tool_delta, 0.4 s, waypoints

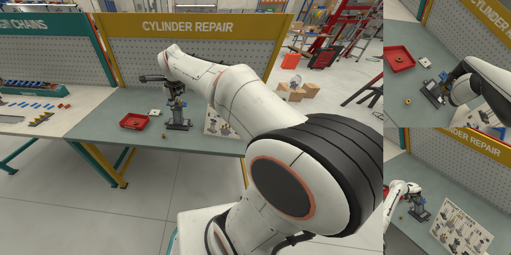R -104 380 585, -1 100 6, -17 -6 98, 4, tips 21 48 176, 23 82 177, 9 64 89, -14 59 80, -31 59 73. Base. Camera 589, 0 69 73, 100 0 0

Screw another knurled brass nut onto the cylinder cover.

R460557452500502468496t502516495i502485495m500500500r500502499l500500500 B500500500
